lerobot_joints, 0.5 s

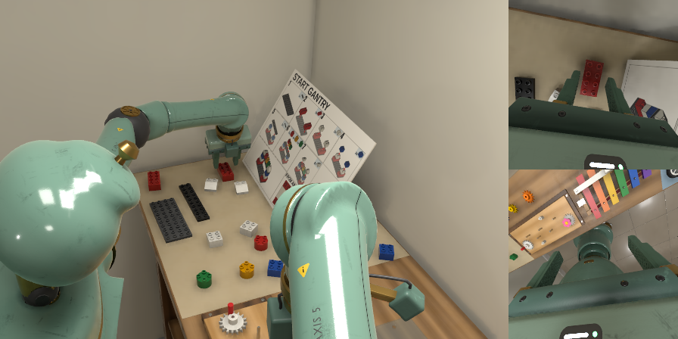R joints 138 27 -85 105 -99 126 -141, 403 -83 319, 0 0 -100, 0 -100 0, 110. L joints 126 87 -127 56 102 -84 99, 362 806 44, -6 37 -93, 98 19 1, 44. Torso joints 214. Base. Camera 304 -441 821, 9 84 -54, 99 -10 1
{"right_j1.pos": 137.8, "right_j2.pos": 27.1, "right_j3.pos": -84.5, "right_j4.pos": 105.3, "right_j5.pos": -99.1, "right_j6.pos": 125.9, "right_j7.pos": -141.3, "right_grip.pos": 100, "left_j1.pos": 126.0, "left_j2.pos": 86.7, "left_j3.pos": -127.0, "left_j4.pos": 55.5, "left_j5.pos": 102.3, "left_j6.pos": -83.8, "left_j7.pos": 98.7, "left_grip.pos": 40, "t1.pos": 214.3, "forward.pos": 0.0, "left.pos": 0.0, "turn_left.pos": 0.0}

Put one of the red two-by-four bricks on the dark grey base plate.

{"right_j1.pos": 137.8, "right_j2.pos": 27.2, "right_j3.pos": -84.6, "right_j4.pos": 105.3, "right_j5.pos": -99.1, "right_j6.pos": 125.9, "right_j7.pos": -141.3, "right_grip.pos": 100, "left_j1.pos": 121.8, "left_j2.pos": 85.7, "left_j3.pos": -128.6, "left_j4.pos": 54.7, "left_j5.pos": 103.5, "left_j6.pos": -78.3, "left_j7.pos": 97.8, "left_grip.pos": 3, "t1.pos": 214.3, "forward.pos": 0.1, "left.pos": 0.0, "turn_left.pos": 0.0}
